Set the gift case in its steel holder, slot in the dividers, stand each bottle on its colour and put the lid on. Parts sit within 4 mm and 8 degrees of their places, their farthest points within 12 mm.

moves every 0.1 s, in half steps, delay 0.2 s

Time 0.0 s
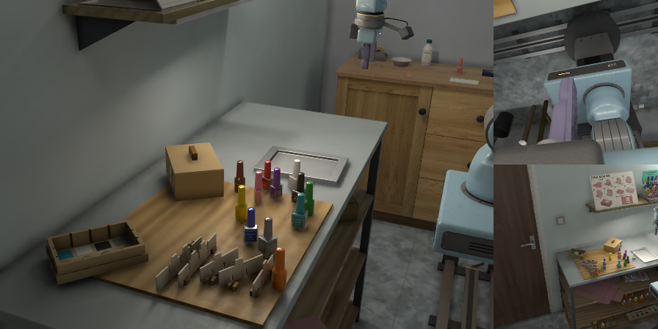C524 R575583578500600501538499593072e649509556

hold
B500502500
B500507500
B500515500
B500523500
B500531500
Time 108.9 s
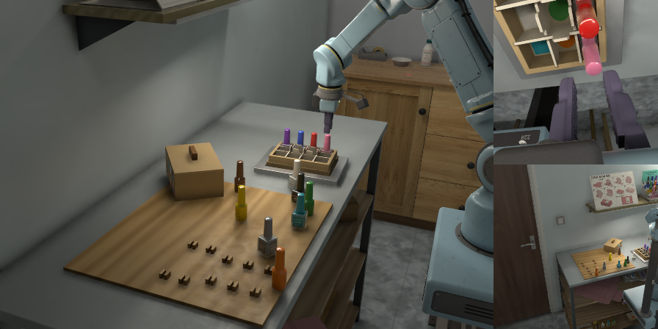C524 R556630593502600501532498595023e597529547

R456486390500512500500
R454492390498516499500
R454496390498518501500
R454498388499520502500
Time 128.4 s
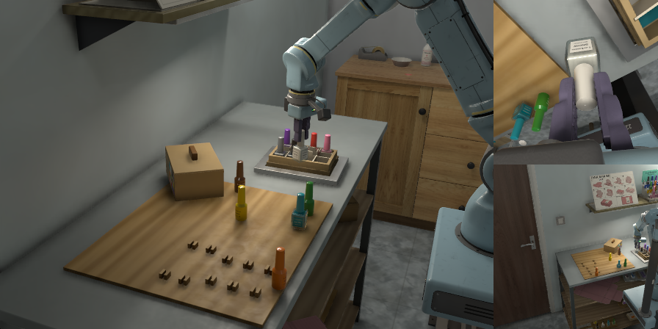C524 R539622574500600500562500578015e590525531

R525508559500454500500
R518540547500472500500
R512550526500486500500
R506544510
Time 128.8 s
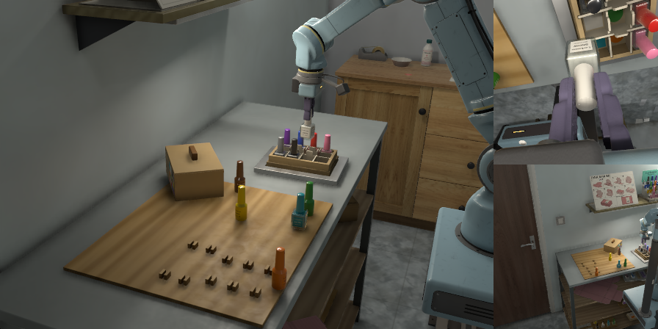C524 R544621586500600500533500594015e593528540

R501526502
hold
R500500500
hold
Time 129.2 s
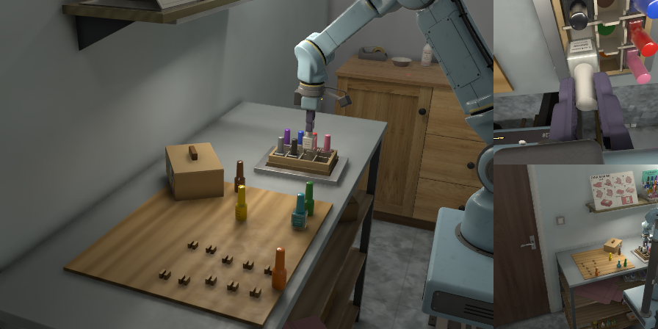C524 R545629589500600500529500596015e591530543

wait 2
R500508500501498498500
R500518500501496498500
R500526500
R500532500
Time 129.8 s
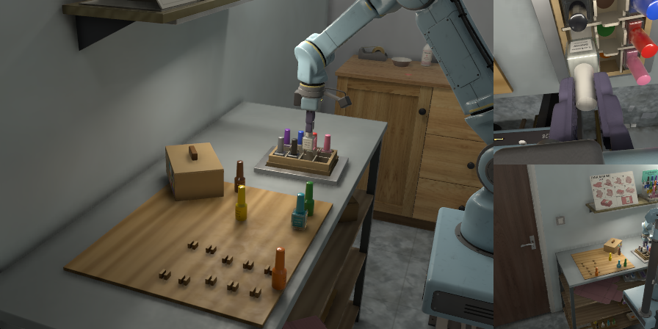C524 R545630588501600500529500596015e590531543

R500538500
R500538500
R500534500
R500528500
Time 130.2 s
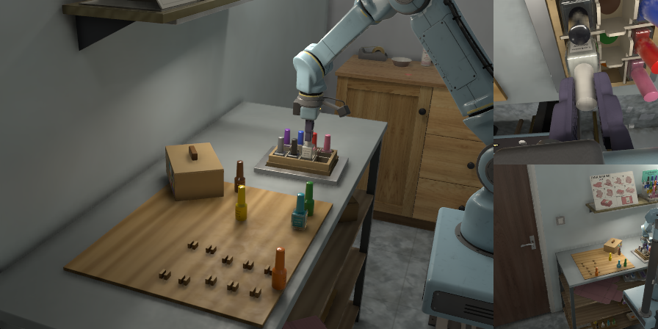C524 R545638588501600500528500596015e588534546

R500520500
R500514500
hold
hold
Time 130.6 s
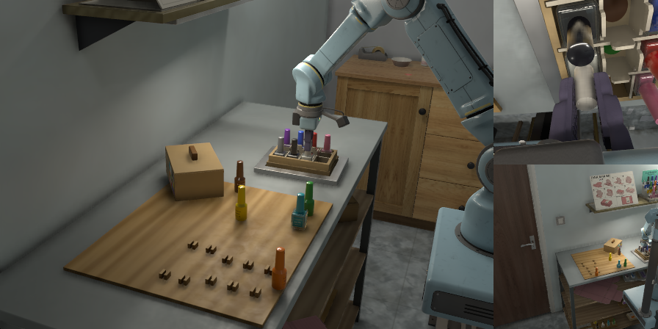C524 R545642588501600500528500596015e586536547

R500502500500500500510
R500502500500500500507
hold
hold
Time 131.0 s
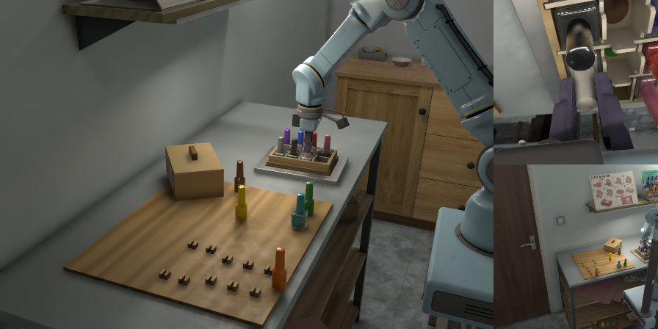C524 R545643589501600500528500596025e586536548

hold
hold
R501464498
R498432493
R496432470
